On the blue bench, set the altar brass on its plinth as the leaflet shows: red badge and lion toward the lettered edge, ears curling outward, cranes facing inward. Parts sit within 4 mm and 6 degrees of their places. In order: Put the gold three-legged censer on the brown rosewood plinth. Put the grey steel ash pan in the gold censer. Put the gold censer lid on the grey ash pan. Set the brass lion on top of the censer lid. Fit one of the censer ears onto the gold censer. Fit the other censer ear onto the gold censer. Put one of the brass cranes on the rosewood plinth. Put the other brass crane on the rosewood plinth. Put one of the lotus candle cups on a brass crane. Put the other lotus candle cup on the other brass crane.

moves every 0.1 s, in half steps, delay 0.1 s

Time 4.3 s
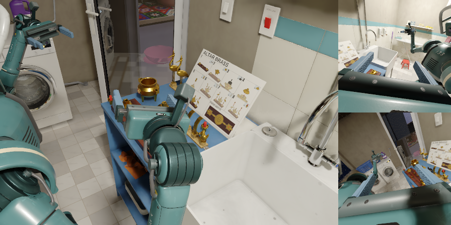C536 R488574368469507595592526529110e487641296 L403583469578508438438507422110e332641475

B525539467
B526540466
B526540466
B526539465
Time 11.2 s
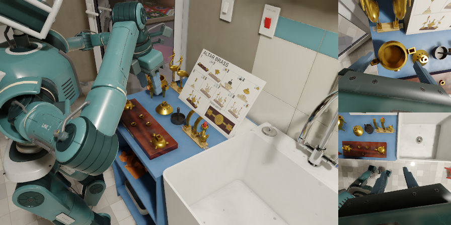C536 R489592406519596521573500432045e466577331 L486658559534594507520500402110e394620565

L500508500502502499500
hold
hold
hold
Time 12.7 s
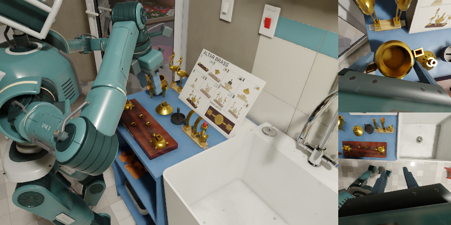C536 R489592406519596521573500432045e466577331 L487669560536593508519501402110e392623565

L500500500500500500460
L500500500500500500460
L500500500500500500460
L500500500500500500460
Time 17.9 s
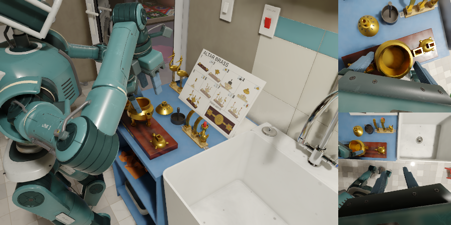C536 R489593407519596521573500432045e467577331 L471661488538593502503501400110e417629552

R518556571 L511460555500492500500
R521566586503498498500 L516472589500488500500
R521570593 L516486608498486501500
R521568591503498498500e539500563 L515496615498486501494
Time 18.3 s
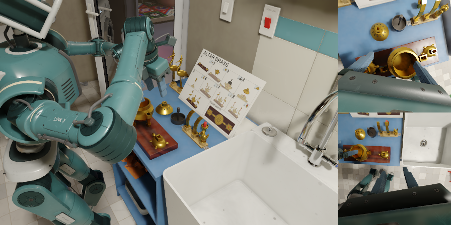C536 R494605423520595522574500432045e473577339 L473653501538593504509501400110e413624557

R521568591503498498500e539504566 L516498617501486502500
R521568591 L519496618503486501475
R522570592503498498500 L519496618500484500500
R524570591503498498500 L517498614500484500467
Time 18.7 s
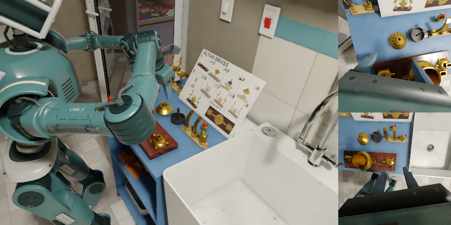C536 R498619442520595523574500433045e482578353 L477652525536593508519501402090e399620564

R524568591503498498500 L516498608500486500500
R524568591503498498500 L514498590502488499478
R522568592502498496500 L510500565502492499500
R523568589502498496500 L505500535500496500500
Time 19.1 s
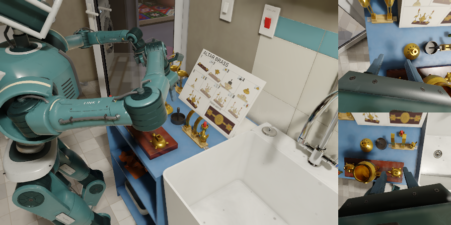C536 R502632458521595525575501434045e488584370 L480652544535593511528501404059e392617566

R524568591 L501500513500498500500
R524568591503500498500
R522568592505500497500e497536586
R524568591505498497500e491536588 Le497496502
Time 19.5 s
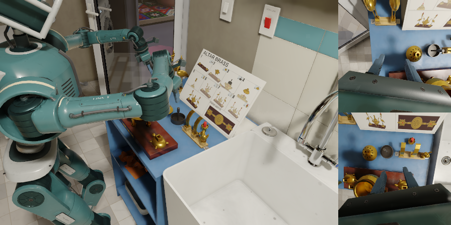C536 R508648480522594526576500435045e491591389 L481652548535593512530501405055e392616567

R524568591 L500500500
R524568584502498496500
R522566576
R516558556
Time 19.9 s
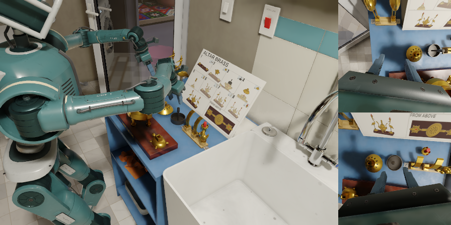C536 R512663498523593528577500436045e487600407 L481652549535593512530501405055e391616567

R509548530
R504530507
R502514499502500499500
hold
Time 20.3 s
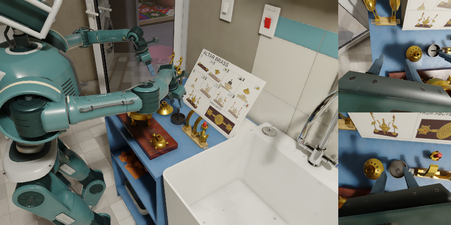C536 R514671503524593528577500436045e484607416 L481652548535593512530501405055e391616567

hold
hold
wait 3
R509508499502502499500
R517518497501504497500
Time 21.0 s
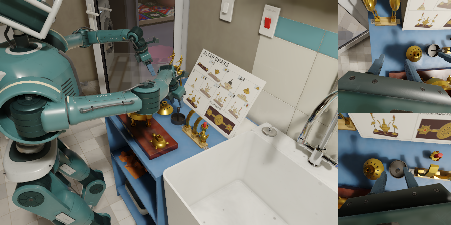C536 R514672503524593529577500436045e484607416 L481652548535593512530501405055e391616567

R512530497
R503534498
R500532500
R500524500
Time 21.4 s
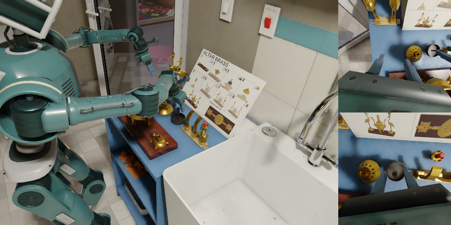C536 R516677502525593528576499435045e483610416 L481652548535593512530501405055e391616567

R498516501
hold
R500500500
hold
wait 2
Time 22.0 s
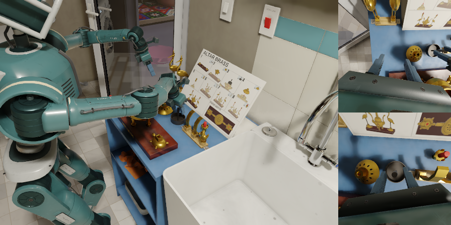C536 R516680503525592528576499435045e482612417 L481652548535593512530501405055e391616567

R500500500500500500460
R500500500500500500460
R500500500500500500460
R500500500500500500467
hold
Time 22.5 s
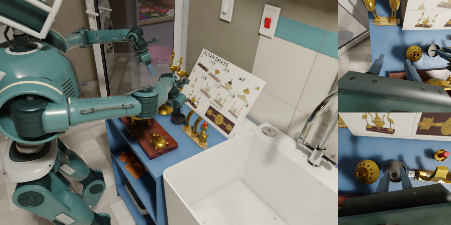C536 R516680503525592528576499435024e482612417 L481652548535593512530501405055e391616567

hold
hold
hold
R500486500
R500462500
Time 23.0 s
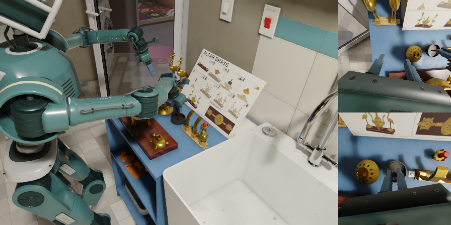C536 R516680503525592528576499435013e482612417 L481652548535593512530501405055e391616567

R500432500
R496404498
R484390493500496500500 L502492499
R469390489500494500500 L502476496
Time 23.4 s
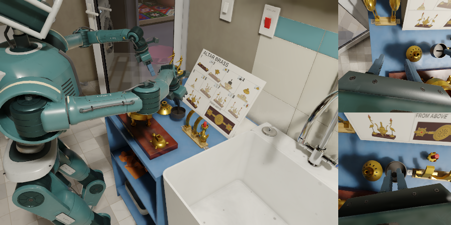C536 R516668502525592528576499435013e484605415 L481652548535593512530501405055e391616567

R453398485500492500500 L510478482
R438404480500490500500 L523500462498500501500
R423416475500488500500 L536532444
R412430472498488501500 L545554436
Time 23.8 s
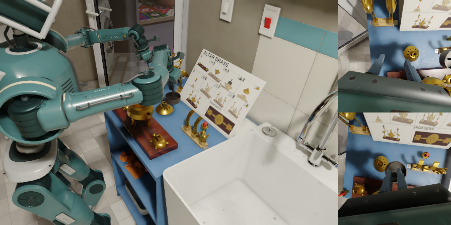C536 R506646500524592530579499439013e487593408 L483649545534593511530501405055e396616566

R401450470499486503500 L545568432501500502500
R393474468499486503500 L546572431
R394496467501488502500 L542570436
R403514469500488500500e500488488 L536566444498500501500
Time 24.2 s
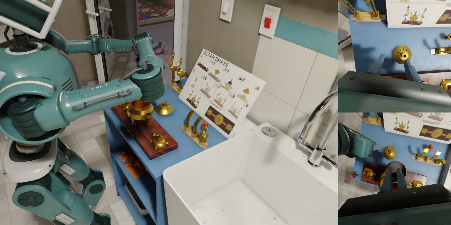C536 R487635494521592532585499447013e487585402 L493662531533594511530501405055e408624560

R427524477498490501500 L523558462
R459532488 L512546481
R483528496 L504530495
R497516499 L500514500
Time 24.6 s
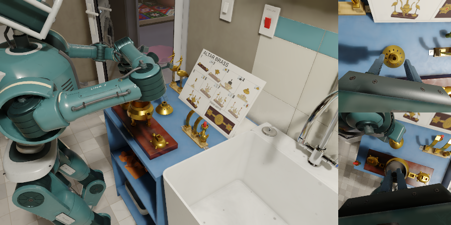C536 R472639489519592533588499452013e487584401 L498674523533594511530500405055e414630554

R500504500
hold
hold
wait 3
R503504501502500499500 L500518500
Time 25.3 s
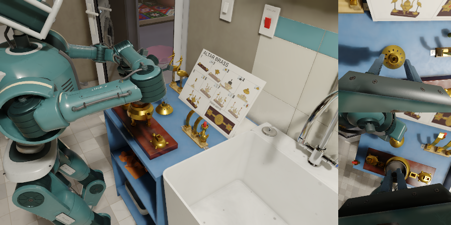C536 R471641489519593533588499452013e488585401 L498676523533594510530500405055e414630554

R504508502 L500534500499500503500
R504512502 L499542498
R501514502 L499536498
R500516500 L498522501
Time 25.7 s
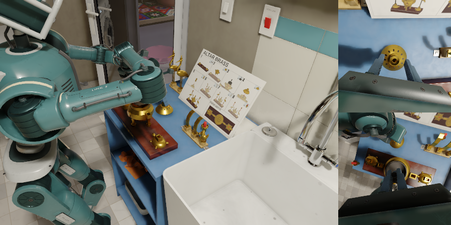C536 R472643489519592534588499452013e488586401 L498681522532594510530500405055e414632553

R499518498 L500508500
R499526498
R500534500
R498536501
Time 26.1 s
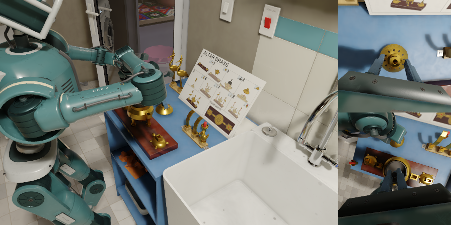C536 R472647489519592534588499452013e488588401 L498684522532594510530500405055e414633552

R498534501
R500532500
R500530500
R500526500
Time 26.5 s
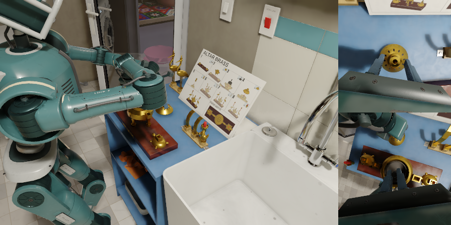C536 R472654489519592534588499452013e488593402 L498684522532594510530500405055e414633552

R497520499
R499512498
hold
R500504500
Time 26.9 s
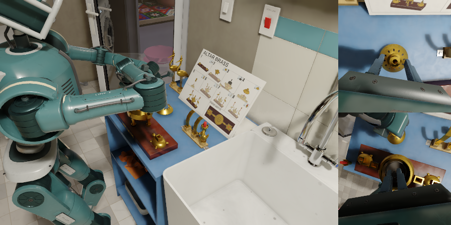C536 R472658489519592534588499452013e489595402 L498684522532594510530500405055e414633552

hold
R500504500500498500532 L500500500500500500460
L500500500500500500460
R500502500500500500500 L500500500500500500460
L500500500500500500460
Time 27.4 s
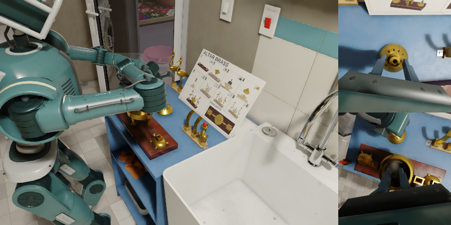C536 R472659489519592534588499453027e489595402 L498684522532594510530500405042e414633552

hold
hold
R500496500 L501496502
R500478500 L500476500
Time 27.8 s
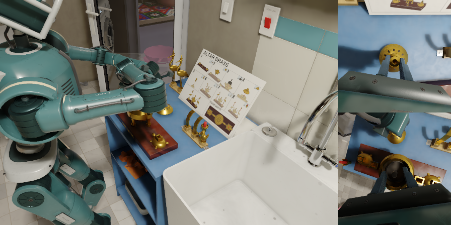C536 R472659489519592533588499452045e489595402 L498684522532594510530500405026e414633552

R506458499500502500500 L500448500
R524452490500512500500 L502414499e509464511
R547462480499524503500 L502392499e513454513
R566476473498534504500 L503382498e516450511
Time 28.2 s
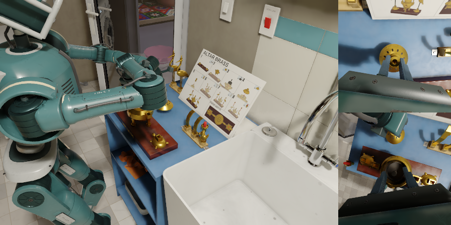C536 R474652488520592533586499450045e489592401 L498675522532594510530500405025e414630554

R575488470498538504500 L499384494500502500500
R577492468498540504500 L486392478500510500500
R577494468498542504500e502490477 L470404455499518498500
R575496470498540504500 L451430434500528500500
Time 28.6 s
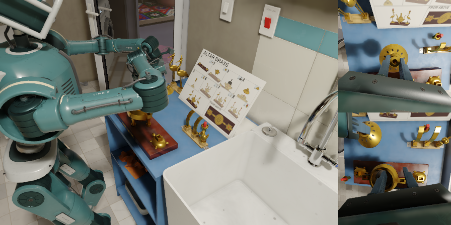C536 R488649482525593526571501429045e490590395 L497652521532594510527501404025e418620555

R574500468499540503500 L439452420500534500500
R573508469498540504500 L432468410500538500500
R571514470498540504500 L432470410500540500500
R569518471498540504500 L432470410500540500500e516474495
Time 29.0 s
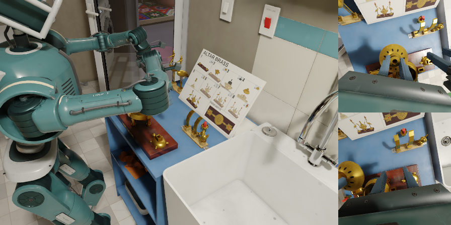C536 R504649476528594517547502412045e490590392 L485641505534594503505501400025e418617556

R568524469499540503500 L434478414501536502500e520472495
R566528470499540503500 L455506439499524503500e513490494
R566534470498540504500 L475536468498514501500e500518496
R566536473498540504500 L491546489e488526503
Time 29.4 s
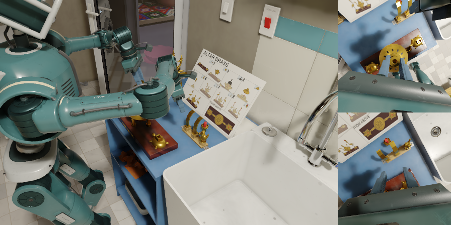C536 R518653469529595508519502402045e490593392 L472638489533594496481502402025e422613555

R564540474498538504500 L495540496
R565540471499540503500 L499522498
R563540472499540503500
R558540476499536503500
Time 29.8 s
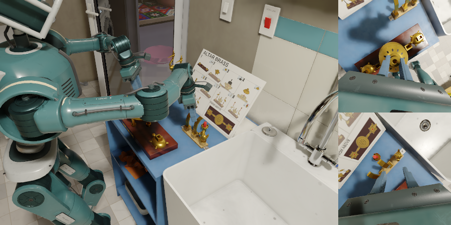C536 R532661463527596499491501400045e490598395 L471646487533594494479501402025e420618555

R547542480499528503500
R529540486498518501500
R513536494
R501520502
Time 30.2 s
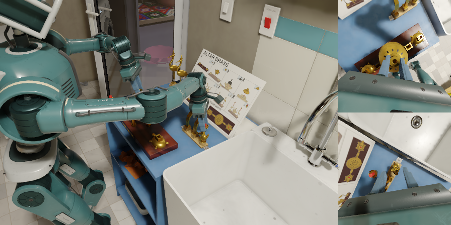C536 R541669459523597493470500404045e489604401 L471646487533594494479501402025e420618555

R500506500
hold
hold
R500500500
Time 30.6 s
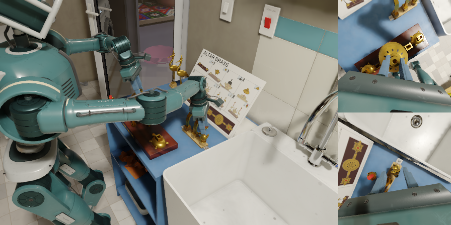C536 R542673459524597492469500405045e489605401 L471646487533594494479501402025e420618555

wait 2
R496516500500504500500 L501504502
R494534501500506500500 L501510502501502497500
R496546500 L499514503
R500544500 L498514501
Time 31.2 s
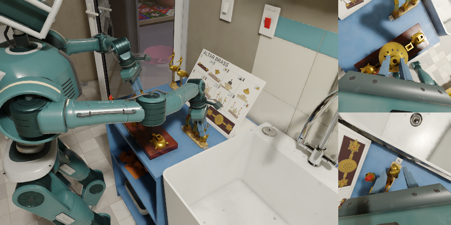C536 R541677459523597491467500406045e489607402 L471647488534594494478502403025e419618555

R500540500 L500514500
R498534501 L500514500
R500518500 L500512500
R500506500 L500508500
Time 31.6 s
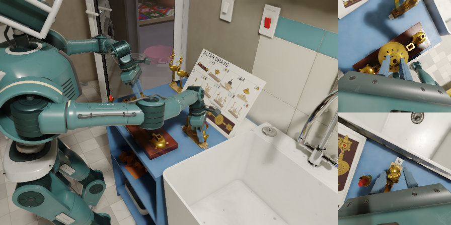C536 R541685459523597491467500406045e488612404 L471650488534594494478501403025e418620555

hold
hold
R500500500500500500460 L500508500500500500530
R500500500500500500460
R500500500500500500460
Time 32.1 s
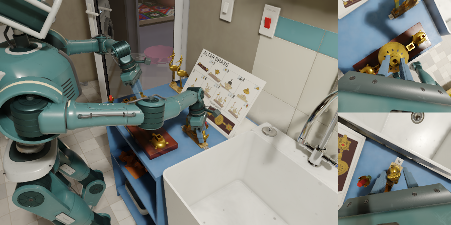C536 R541685459524597491467500406041e487612404 L471650488534594494478502403031e418620555

hold
L496508498501500502500
hold
R502490499 L496498498
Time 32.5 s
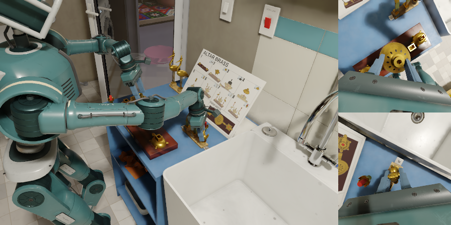C536 R541685459524597491467500406024e487612404 L471650488534594494478501402054e418620555

R502472499 L501478497
R500452500 L502454499
R500438500 L500438500
R500440500 L498440501
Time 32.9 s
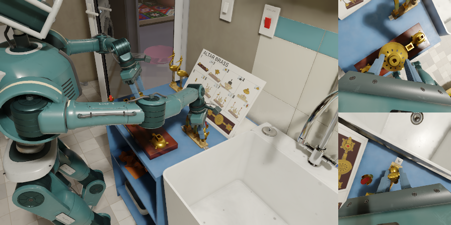C536 R541682459523597491467500406024e488609403 L471648488533594494478502403055e419618555

R500454500 L498456501
R500474500 L500476500
R501488502
hold
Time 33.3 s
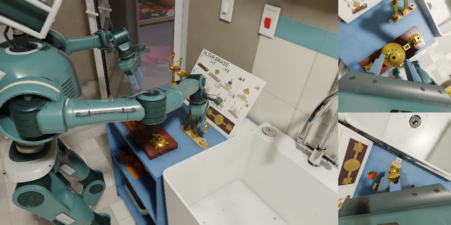C536 R541671459524597492467500406024e489604401 L471637488533594494478502402055e422613555

hold
hold
R500496500 L500496500
R500482500e500480500 L500482500e498480501
R500464500e500460500 L500464500e498462501
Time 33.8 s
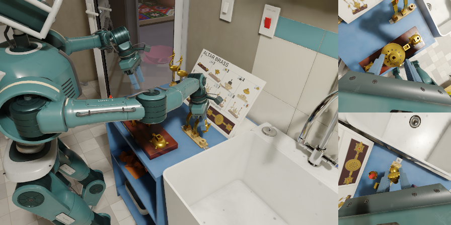C536 R541670459523597492467500406024e489604401 L471636488533594494478502402055e422613554

R500450500e500448500 L498450501e498448501
R497446499e502448499 L497448499e500450500
R500444500e501448497 L500446500e502448499
R500450500e500452500 L500450500e502452499
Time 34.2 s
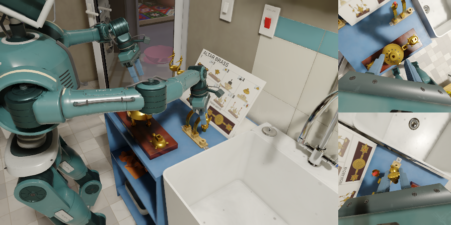C536 R541661459524597492467500406024e489594401 L471627488533594495478502402055e422604555

R500462500e500458500 L500462500e498458501
R500480500e498474501 L500480500e498474501
R500494500
hold
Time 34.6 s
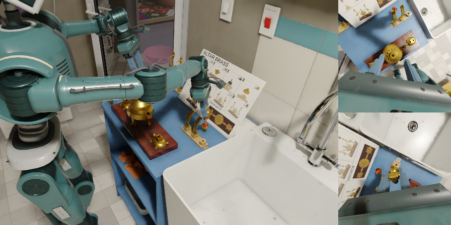C536 R541653459524597492467500406024e489586401 L471619488533594495478502402055e422595555

hold
hold
R478490509500492500500 L511504517500492500500
R451482519500484500500 L525510536500482500500
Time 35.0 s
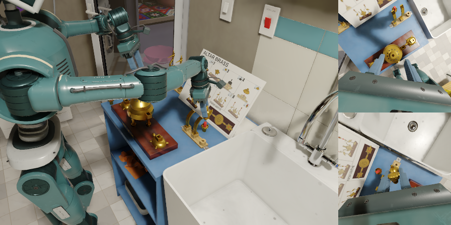C536 R541653459524597492467500406024e489586401 L471619488533594494478502402055e422595555

R423474532500474500500 L539518558501472497500
R406472538500466500500 L550522573501466497500
R396470541500464500500 L554526579501464497500
R393468543501464502500 L555526581501462497497
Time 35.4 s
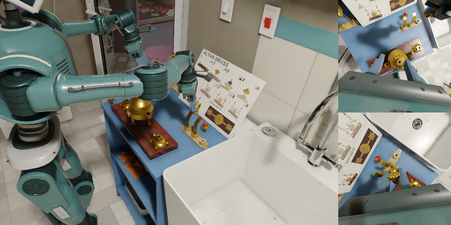C536 R527648465525597496484500401024e490582397 L478622498535594500495502400055e418597557

R394468545499464503500 L554526582501462497500
R394468545499462503500 L554526582501462497494
R391470544498462501500 L554526582501462497500
R393470543500464500500 L554526579500462496496
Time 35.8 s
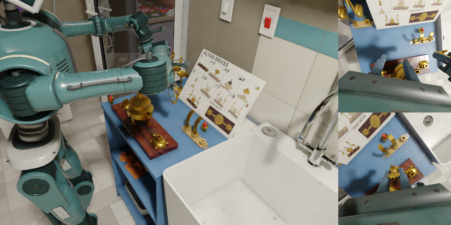C536 R508643473525597501506500400024e489577399 L488627513535593508519502402047e416598558

R393470543500464500500 L549526575501464497500
R397470543500464500500 L544524567501468497500
R404476539500466500500 L533518550501476497500
R417486533501470502500 L522512531501484497500
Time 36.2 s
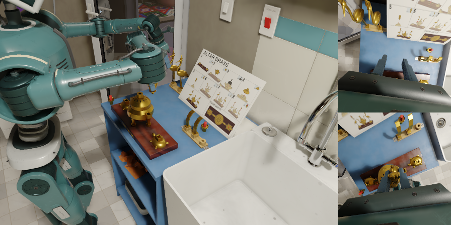C536 R486637482524597508533499406024e487574407 L499632530533593517544501410042e417599557

R447506521501476502500 L511504514502492499500
R478520509501486502500
R497518502500494500500
R500506500500498500500
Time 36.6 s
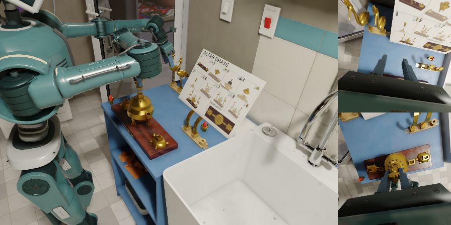C536 R471636488522597512551500414024e485574412 L503634536532592520553500415042e419600556

hold
hold
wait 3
R500506500
R500510500499500498500
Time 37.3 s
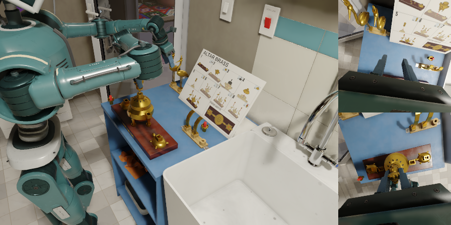C536 R471637488521597513552500415024e485575412 L504634535532592521553500415042e419600556

R500514500
R500514500
R500516500
R499516498
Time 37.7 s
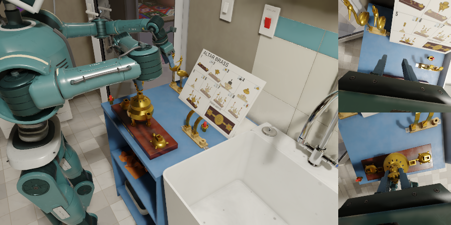C536 R471640488522597512552499415024e485576412 L504634535532592521553500415042e419600556

R499516498
R500514500
R500510500
R500506500
